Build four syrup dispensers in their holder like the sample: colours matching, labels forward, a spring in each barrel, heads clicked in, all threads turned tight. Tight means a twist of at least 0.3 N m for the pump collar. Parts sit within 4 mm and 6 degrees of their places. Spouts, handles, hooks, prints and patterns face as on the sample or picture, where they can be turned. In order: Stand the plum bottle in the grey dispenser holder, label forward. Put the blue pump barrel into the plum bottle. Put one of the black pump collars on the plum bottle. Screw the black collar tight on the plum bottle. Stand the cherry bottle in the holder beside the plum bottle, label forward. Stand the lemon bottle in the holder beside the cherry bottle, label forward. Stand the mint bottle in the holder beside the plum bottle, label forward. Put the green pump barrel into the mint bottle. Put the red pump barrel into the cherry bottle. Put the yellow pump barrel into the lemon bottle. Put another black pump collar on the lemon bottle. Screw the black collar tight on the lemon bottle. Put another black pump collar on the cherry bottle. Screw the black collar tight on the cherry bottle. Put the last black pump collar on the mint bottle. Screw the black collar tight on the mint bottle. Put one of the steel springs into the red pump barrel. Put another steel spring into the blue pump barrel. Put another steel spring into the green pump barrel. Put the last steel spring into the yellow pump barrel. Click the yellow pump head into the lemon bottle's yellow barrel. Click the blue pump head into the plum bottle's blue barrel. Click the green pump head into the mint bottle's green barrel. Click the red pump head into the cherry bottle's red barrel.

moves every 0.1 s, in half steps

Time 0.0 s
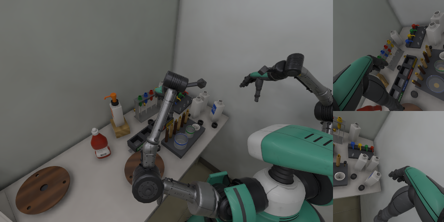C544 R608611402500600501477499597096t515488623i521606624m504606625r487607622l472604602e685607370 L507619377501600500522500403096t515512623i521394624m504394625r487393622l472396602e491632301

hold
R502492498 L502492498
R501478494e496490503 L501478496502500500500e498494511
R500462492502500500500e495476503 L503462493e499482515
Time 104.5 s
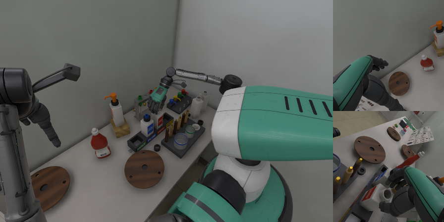C544 R497656414495600500443497418043t515517625i521576625m504576625r487576622l473578609e592617423 L426588313501600500575500433096t515512623i521394624m504394625r487393622l472396602e456608251

R539438522502494500500
R565458538500490498500
R585482548500486498500e554496503
R597500554500484498500e558498502
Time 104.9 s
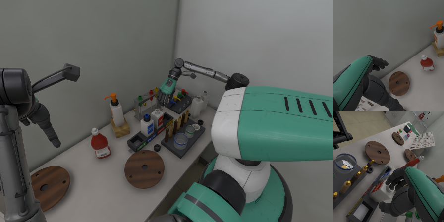C544 R512649422496600501450498413043t515517625i521576625m504576625r487576622l473578609e600615423 L426588313501600500575500433096t515512623i521394624m504394625r487393622l472396602e456608251

R597502555500482498500e557500498
R597500555501482496500
R597500555501484496500
R597500555499484496500
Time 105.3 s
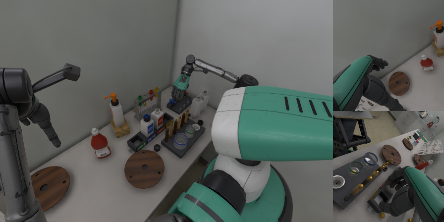C544 R533649433497600501461499408043t515517625i521576625m504576625r487576622l473578609e612615422 L426588313501600500575500433096t515512623i521394624m504394625r487393622l472396602e456608251

R597502555500484498500
R597502555502482498500
R595502556501482496500e531496492
R593504552501484496500
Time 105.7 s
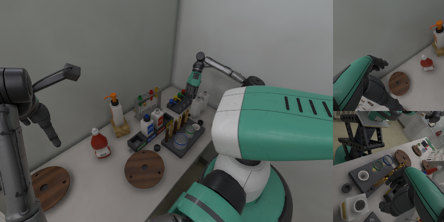C544 R554649445498600500473500404043t515517625i521576625m504576625r487576622l473578609e620616420 L426588313501600500575500433096t515512623i521394624m504394625r487393622l472396602e456608251

R583508546502486498500
R557520531502490498500
R528528517
R509522506500498498500
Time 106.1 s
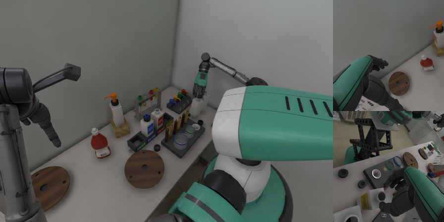C544 R564654450499600501478501402043t515517625i521576625m504576625r487576622l473578609e624617419 L426588313501600500575500433096t515512623i521394624m504394625r487393622l472396602e456608251

hold
hold
hold
R498508500
R498516502
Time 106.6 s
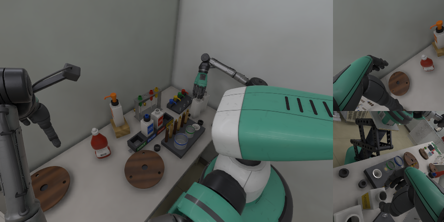C544 R564654450499600501479501402043t515517625i521576625m504576625r487576622l473578609e624617419 L426588313501600500575500433096t515512623i521394624m504394625r487393622l472396602e456608251

R498526502
R498532502
R500530500
R500522500
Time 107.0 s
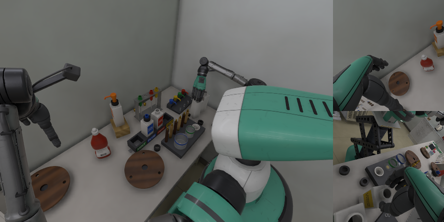C544 R564661451500600501479501402043t515517625i521576625m504576625r487576622l473578609e624619419 L426588313501600500575500433096t515512623i521394624m504394625r487393622l472396602e456608251

R500512500
hold
hold
hold
Rt500506500i500495500m500495500r500495500l500496500
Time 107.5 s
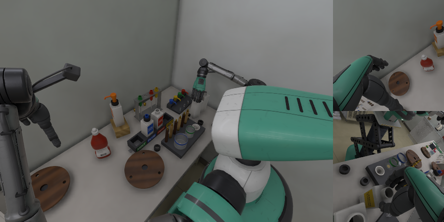C544 R564662451499600501478501402043t515517625i521576625m504576625r487576622l473578609e624619419 L426588313501600500575500433096t515512623i521394624m504394625r487393622l472396602e456608251

hold
Rt500506500i500495500m500495500r500495500l500496500
R502498500500500498500t500505500i500495500m500495500r500495500l500496500
Rt500505500i500495500m500495500r500495500l500495500
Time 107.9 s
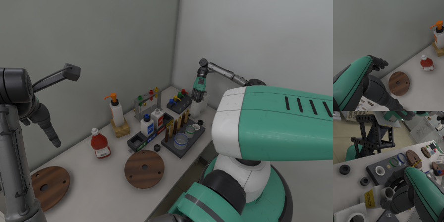C544 R564662451500600501478501402030t515524625i521570625m504570625r487570622l472573609e624619419 L426588313501600500575500433096t515512623i521394624m504394625r487393622l472396602e456608251

Rt500505500i500495500m500495500r500495500l500495500
Rt500505500i500495500m500498500r500495500l500495500
Rt500500499i500495500m500500499r500495500l500495500
R500500500t500506498i499498499m500498499r500495500l500494500
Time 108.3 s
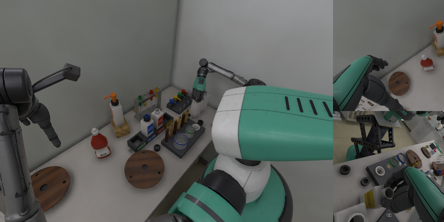C544 R564662451500600501478501402025t515526625i522565626m504567625r487563622l472566609e624619419 L426588313501600500575500433096t515512623i521394624m504394625r487393622l472396602e456608251

Rt501516495i499494497m500495498
Rt502521494i499492497m500494498
Rt502519495
R500490498t501517495
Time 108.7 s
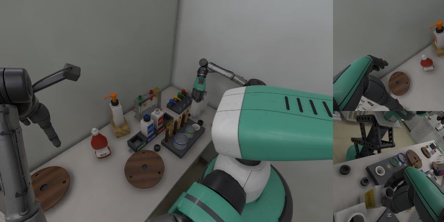C544 R564662451500600500478501402022t515529624i521566625m504567625r487560622l472562609e624619419 L426588313501600500575500433096t515512623i521394624m504394625r487393622l472396602e456608251

R500474498i500490497m500493498
R496450499500502502500
R489424496500506500500
R484404493500510500500t501519494i499489497m501492497e486474503
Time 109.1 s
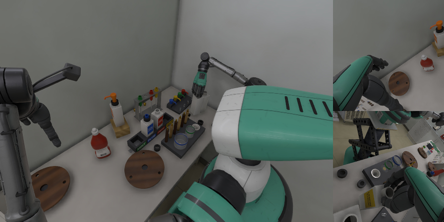C544 R562650450500600501476501403022t515529624i522565625m504567625r487560622l472562609e623617420 L426588314501600500575500433096t515512623i521394624m504394625r487393622l472396602e456608251

R478396490500512500500t502521493i499487496m501491497e482458504
R469396488500518500500t502523492i499486496e480454502
R460400484500524500500e476462501
R451406480500530500500e474468501
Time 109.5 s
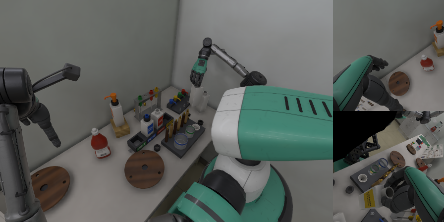C544 R555628448500600501462500408021t515530624i522565625m504567625r487560622l472562609e619609420 L426588314501600500575500433096t515512623i521394624m504394625r487393622l472396602e456608251

R444416477500534500500e475470499
R442430475500538500500
R440446476500538500500
R438466476500538500500
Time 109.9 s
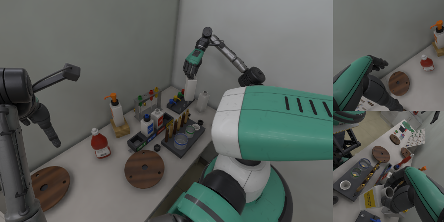C544 R542615443500600500438501421021t515530624i522565625m504567625r487560622l472562609e614603420 L426588313501600500575500433096t515512623i521394624m504394625r487393622l472396602e456608251

R438482476500538500500
R439496474500538502500
R439510474500538502500
R442528475500538502500e506502501
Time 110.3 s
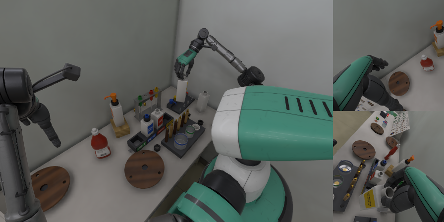C544 R529615438500600500419500442021t515530624i522565625m504567625r487560622l472562609e613603420 L426588313501600500575500433096t515512623i521394624m504394625r487393622l472396602e456608251

R440548476500538500500e508506500
R442566475500538500500e509516502
R442582475500538500500e509518502
R442588477502538502500
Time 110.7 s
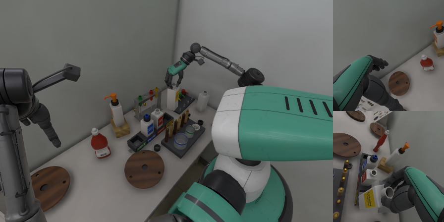C544 R516630433501600500406501466021t515530624i522565625m504567625r487560622l472562609e614605421 L426588314501600500575500433096t515512623i521394624m504394625r487393622l472396602e456608251

R447582478502536502500
R459574482500526502500
R475556489500516502500m500490496
R489536496
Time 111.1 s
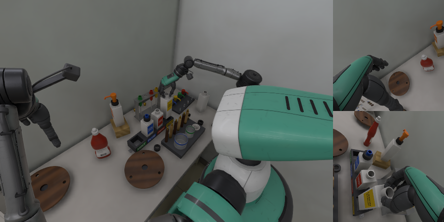C544 R508643430500600500402500483021t515530624i522565625m504567625r487560622l472562609e613608421 L426588313501600500575500433096t515512623i521394624m504394625r487393622l472396602e456608251

hold
R502502500500500500500
hold
hold
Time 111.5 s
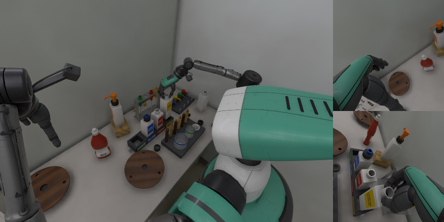C544 R508644430500600500401500483021t515530624i522565625m504567625r487560622l472562609e613609421 L426588313501600500575500433096t515512623i521394624m504394625r487393622l472396602e456608251

R498504498501500496500
R495508495500500490500
R493512493499500486500
R493514495499500486500
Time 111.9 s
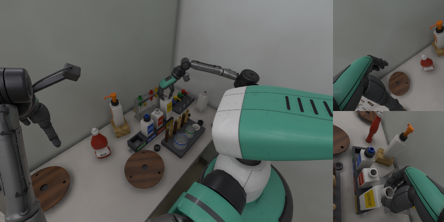C544 R507647429508600500402507483021t515530624i522565625m504567625r487560622l472562609e610608422 L426588313501600500575500433096t515512623i521394624m504394625r487393622l472396602e456608251

R495514497500500490500
R498512498
R494506499
R489502498e490494500
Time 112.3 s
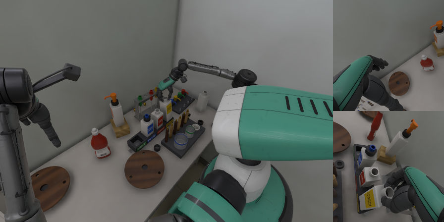C544 R506649429511599500402511483021t515530624i522565625m504567625r487560622l472562609e607608422 L426588314501600500575500433096t515512623i521394624m504394625r487393622l472396602e456608251

R485500499e485490499
R487500499
R498498498501500504500
R510502500500500508500
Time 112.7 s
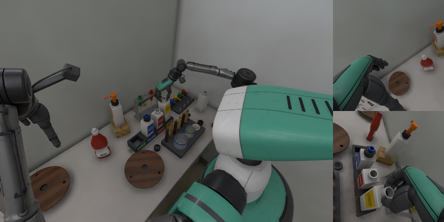C544 R505649428509600500402509483021t515530624i522565625m504567625r487560622l472562609e605607422 L426588313501600500575500433096t515512623i521394624m504394625r487393622l472396602e456607251

R519502502499500513500t501522492m501490496
R525504503499500515500
R525506501499500513500
R520506500498500511500
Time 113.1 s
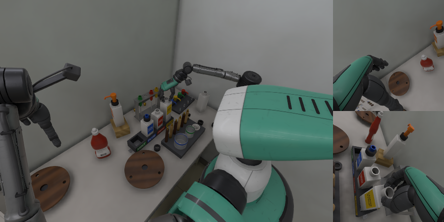C544 R509651429500600499401500483021t515530624i522565625m504567625r487560622l472562609e613610421 L426588314501600500575500433096t515512623i521394624m504394625r487393622l472396602e456607251

R512504500
hold
hold
R500498500
hold
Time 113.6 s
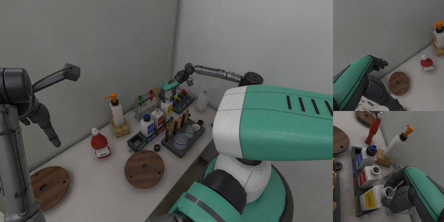C544 R510651429498600499402498483021t515530624i522565625m504567625r487560622l472562609e616611421 L426588313501600500575500433096t515512623i521394624m504394625r487393622l472396602e456607251

R502502500
R502510500
R502520500
R500528500
